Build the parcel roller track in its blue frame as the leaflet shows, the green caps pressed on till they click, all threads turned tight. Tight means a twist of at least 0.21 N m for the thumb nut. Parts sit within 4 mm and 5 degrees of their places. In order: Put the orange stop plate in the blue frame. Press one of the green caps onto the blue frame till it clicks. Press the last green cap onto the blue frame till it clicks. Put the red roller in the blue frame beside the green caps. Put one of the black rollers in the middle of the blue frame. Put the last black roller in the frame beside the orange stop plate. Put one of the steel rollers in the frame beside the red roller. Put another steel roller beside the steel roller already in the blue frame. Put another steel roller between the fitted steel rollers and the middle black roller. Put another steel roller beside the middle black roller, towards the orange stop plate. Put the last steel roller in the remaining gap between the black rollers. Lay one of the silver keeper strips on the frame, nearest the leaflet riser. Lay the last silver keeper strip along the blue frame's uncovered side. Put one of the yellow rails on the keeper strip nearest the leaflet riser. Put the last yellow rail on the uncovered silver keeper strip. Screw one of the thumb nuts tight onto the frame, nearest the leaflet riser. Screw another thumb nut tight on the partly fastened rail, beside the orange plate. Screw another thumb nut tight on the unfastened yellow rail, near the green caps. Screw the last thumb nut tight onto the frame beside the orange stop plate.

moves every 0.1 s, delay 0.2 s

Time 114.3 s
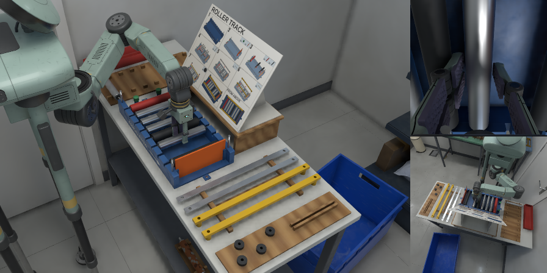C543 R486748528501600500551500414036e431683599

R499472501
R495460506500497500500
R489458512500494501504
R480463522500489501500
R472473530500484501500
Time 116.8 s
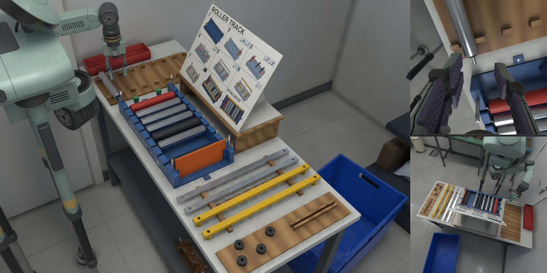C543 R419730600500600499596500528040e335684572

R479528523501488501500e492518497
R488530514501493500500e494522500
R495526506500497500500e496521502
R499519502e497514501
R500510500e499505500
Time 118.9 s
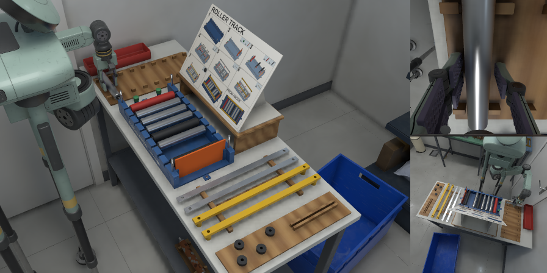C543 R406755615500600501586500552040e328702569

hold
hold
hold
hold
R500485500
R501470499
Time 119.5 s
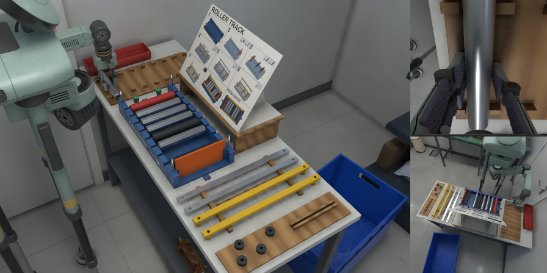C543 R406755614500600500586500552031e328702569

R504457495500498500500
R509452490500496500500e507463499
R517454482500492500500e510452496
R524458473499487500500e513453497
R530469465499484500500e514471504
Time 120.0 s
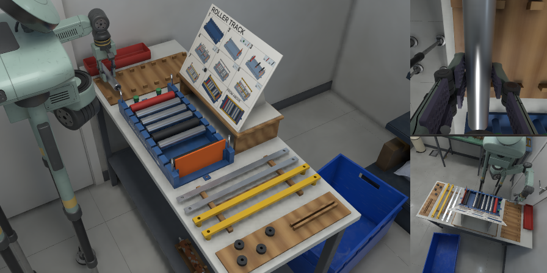C543 R408740613500600501584500554031e330693569

R534478461500482500500e515478508
R537486458500481500500e518482512
R538491458499481499500e521491519
R538496457499480499500e525496524
R538499457499480499500e530498528
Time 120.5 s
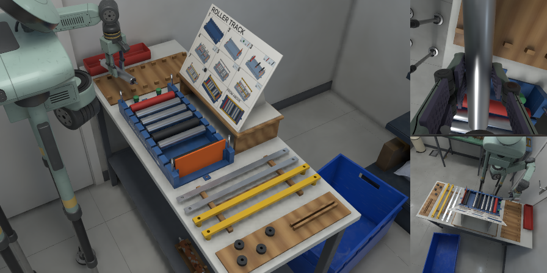C543 R423725595499600501566500575031e337675571

R537501458500480500500e535498530
R538501457500480499500e540495529
R538501457500480499500e547496530
R538501457499481499500e554501532
R538502458499481499500e561506532
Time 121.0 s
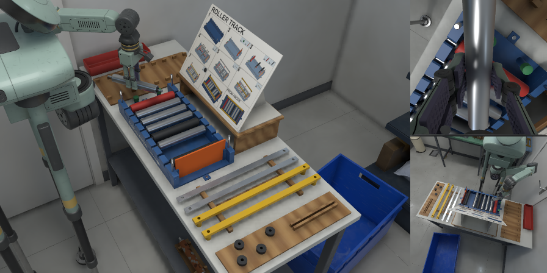C543 R443724573499600501535499594031e354673584

R538502457499480499500e568506527
R537501458499480500500e570504520
R538500457499480500500e572499512
R538500457500481499500e574502507
R537501458500481499500e571502500
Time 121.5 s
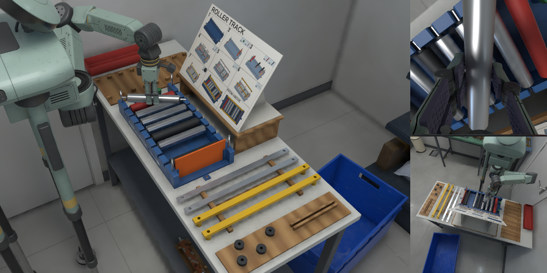C543 R462725552499600500501500600031e386673599

R539503457500480499500e572503494
R538505458500480499500e569504488
R536512459500481499500e563507486
R532520464499483499500e555514486
R523528474499488499500e542522491
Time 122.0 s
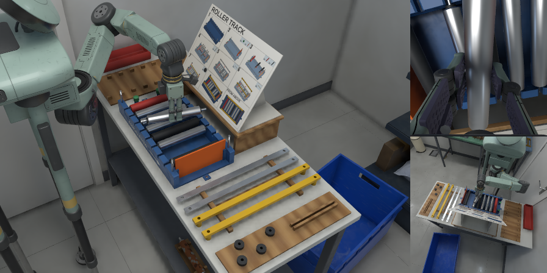C543 R482726530499600501466499594031e424673597

R515531484500493499500e527520495
R507526493500497499500
R503519498
R500510500
hold
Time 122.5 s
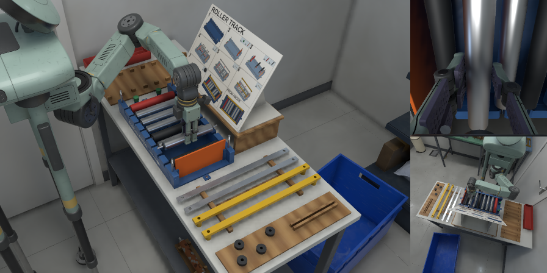C543 R492739517499600501449499586031e443681593

hold
hold
R500500500500499500500
R500503500
R500505500499499500500
R500505499
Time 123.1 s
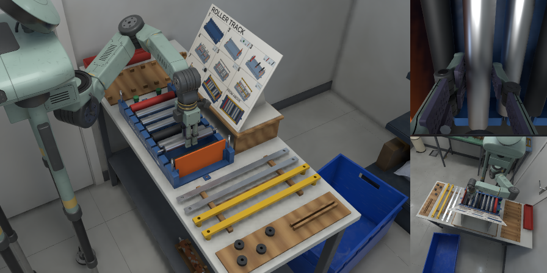C543 R492742517500600500449500586031e443682593

R500505500
R500505500
R500505500
R500505500
R500505500
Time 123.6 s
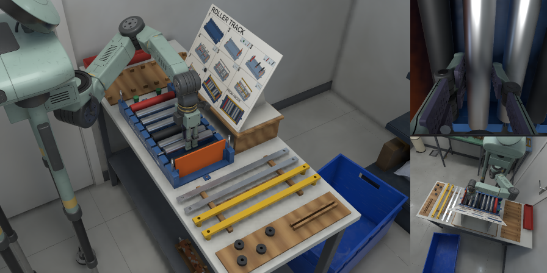C543 R492745517500600499448501585031e443684594

R500505500
R500505500
hold
hold
hold
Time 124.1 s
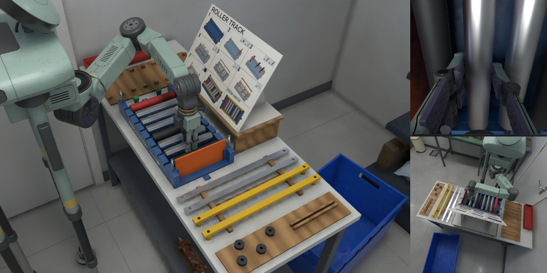C543 R492748517500600499448501585031e444685594

R500500500500500500510
R500500500500500500505
hold
hold
hold
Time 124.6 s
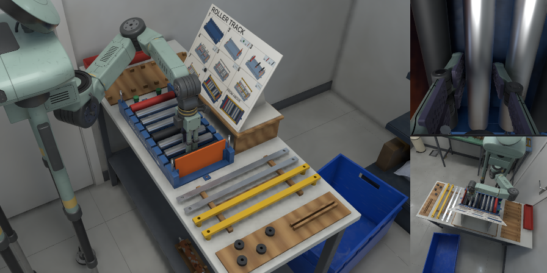C543 R492748517500600499448501585036e444685594

hold
R500489500
R500477500501500500494
R500467500
R500465500
R500465500
R500471500e499491497
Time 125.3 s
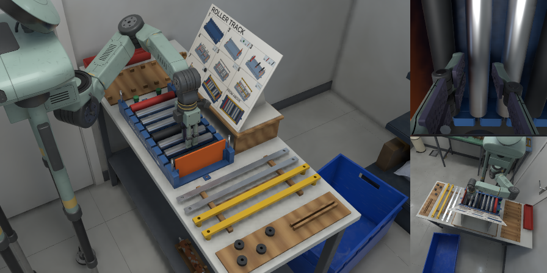C543 R492740517500600500448500585032e443681593

R500484500
R500494500
hold
R500500500
hold
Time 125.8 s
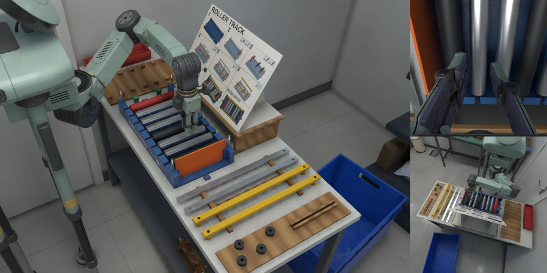C543 R492729517500600500448500585030e442677592

hold
hold
R501501500
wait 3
B500499500
B499495500
B498489500
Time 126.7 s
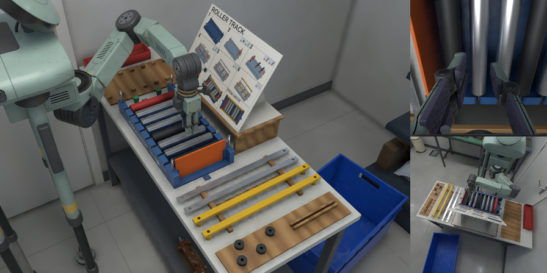C543 R493729517500600500448500585030e442677592

B496482500
B495476500
R500500500 B494471500
B493467500
B493463500
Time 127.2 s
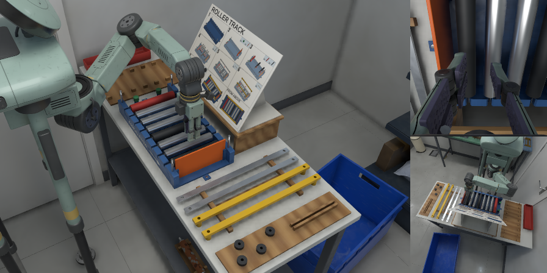C543 R495729510500600500448500585030e444677585

B492459500
B492458500
B491457500
B491457500
B491457500
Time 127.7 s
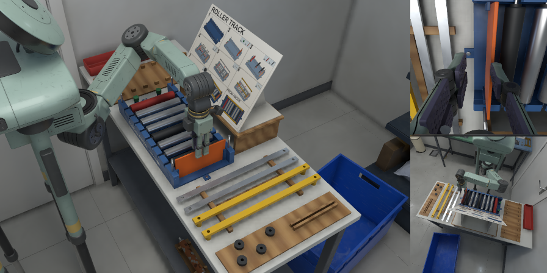C543 R502729490500600500448500585030e451677567

B492458500
B492461500
B493465500
B494469500
B495473500
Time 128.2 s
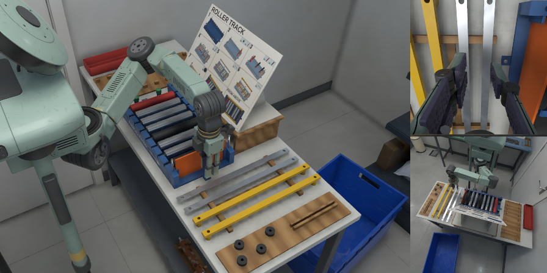C543 R509729471500600500448500585030e458677546

B495478500
B496485500
B498491500
hold
hold
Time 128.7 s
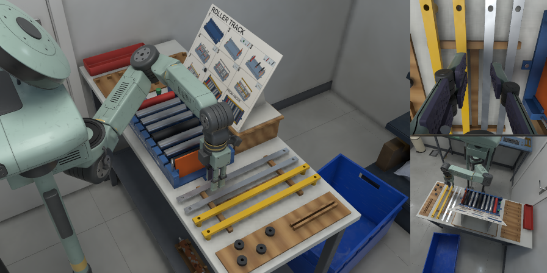C543 R513729458500600500448500585030e462677533

hold
hold
hold
R506506509
R511512519
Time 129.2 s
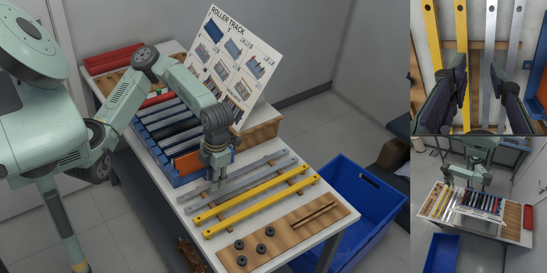C543 R513729458500600500448500585030e463677532

R517517528
R519519532
R521521535
R522523538
R522522536
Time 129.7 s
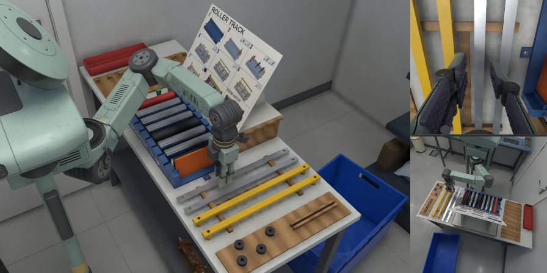C543 R521736470500600500448500585030e460682536

R520520533
R518517529500501499500
R515515524
R511511518
R507508512
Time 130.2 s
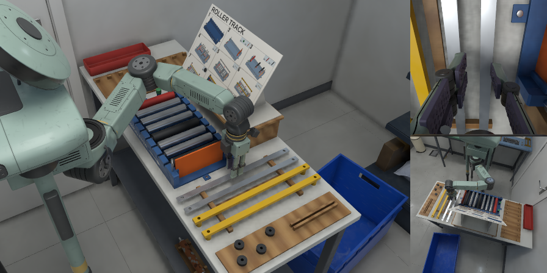C543 R531747487500600499449500586030e457689539

R504504507
hold
hold
hold
hold
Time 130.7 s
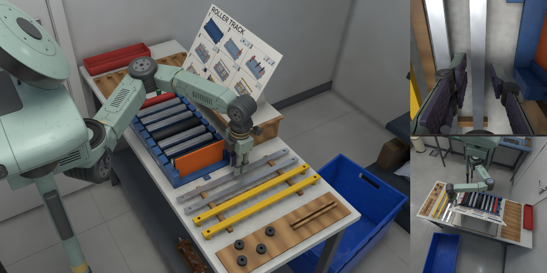C543 R534750492500600500449500586030e457692540

hold
R500499499
hold
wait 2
R500507500
R500513500500500501500
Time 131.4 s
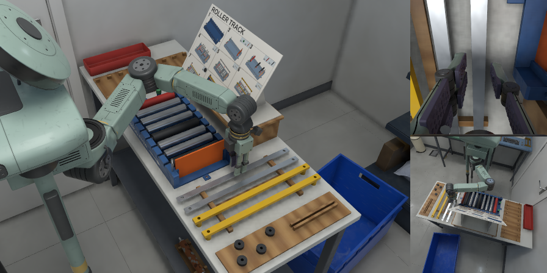C543 R534749492500600500449500586030e457692540

R500516500e503512501
R500513500e502510501
R500508500
R500505500
hold
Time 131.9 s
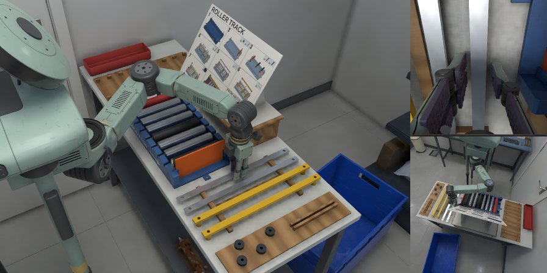C543 R534755492499600500449500586030e458695540

hold
hold
R500500500500500500479
hold
hold
hold
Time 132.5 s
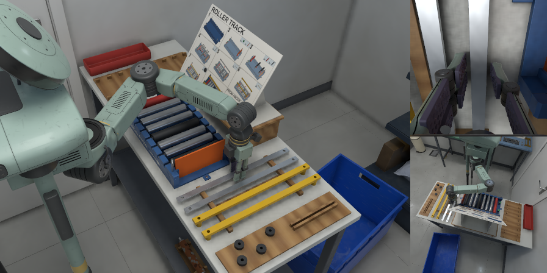C543 R534756492499600500449500586029e458696540

hold
hold
hold
hold
R500486500
R499471499
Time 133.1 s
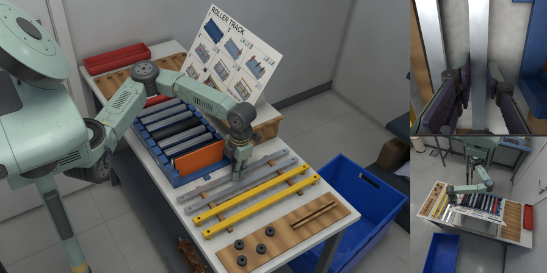C543 R534756491499600500449500586019e458696540

R495457496500499499500
R489452493500498500500
R480452487500496500500
R472457481500494500500
R464468475500493500500
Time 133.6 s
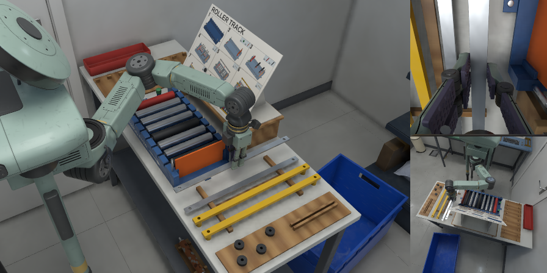C543 R531739489500600500447500585019e456688539

R458478472500492501500
R455489470500491501500e484487500
R454495472500490501500e483490501
R454499480499487501500
R457500491499483501500
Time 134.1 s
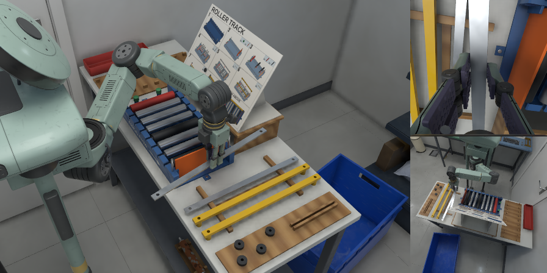C543 R511726476501600501436500576019e447677539

R465500506499481501500
R474500518499481501500
R484500527499481501500
R490501533500480501500
R494500538500480501500
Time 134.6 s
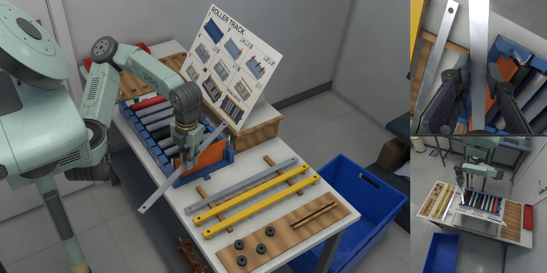C543 R493726477501600500416501554019e431674541

R496500541500481500500e468507501
R499500545501481500500e471507501
R501500547501481500500e475505499
R503499549501480500500e479502498
R504499551501480500500
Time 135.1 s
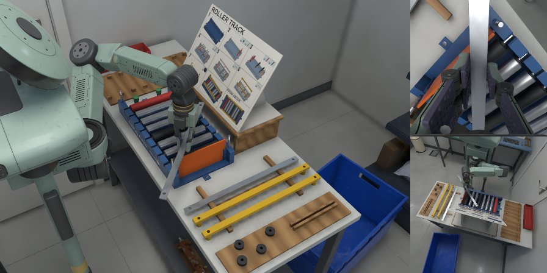C543 R490726497500600499402500521019e413677542

R505499552501480500500
R506500551501481500500
R506500550501481500500
R506500550501481500500
R505499550501482500500
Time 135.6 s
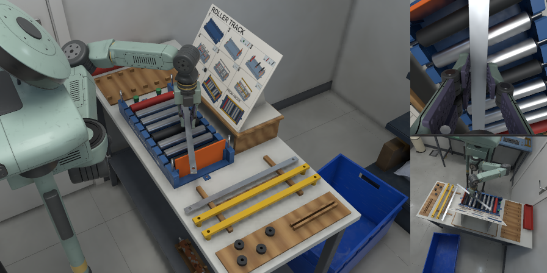C543 R492726524500600499401499486019e405678541

R505499548501482500500
R505501543501484500500
R505502534501487499500e505504502
R503504525501491499500
R502505517501493500500
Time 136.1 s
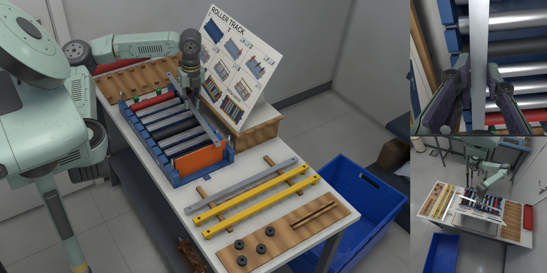C543 R495726548499600499410499456019e406677541

R502503508
hold
R500499500
hold
R500500500
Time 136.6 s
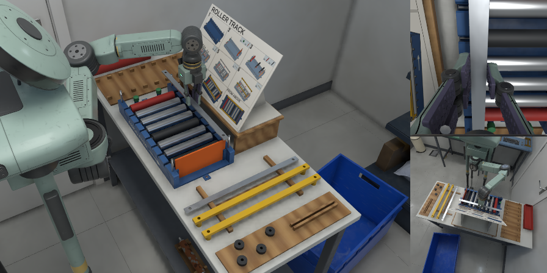C543 R495728554499600500414500449019e407679541

hold
hold
R500500500
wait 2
R506500503
R512501506500500499500
R513501507
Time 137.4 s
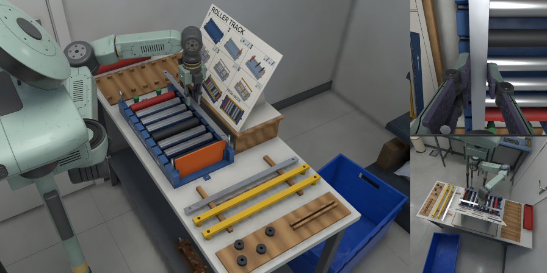C543 R495728554500600500414500449019e407679541

R510501506
R506500504
R504500502
R502501501
R500504500
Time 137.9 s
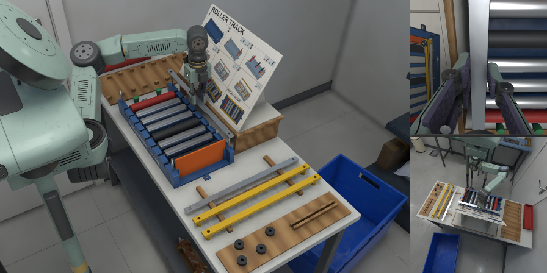C543 R501729557500600500414500449019e412679542

R499506500
R500506500
hold
R500501499
hold
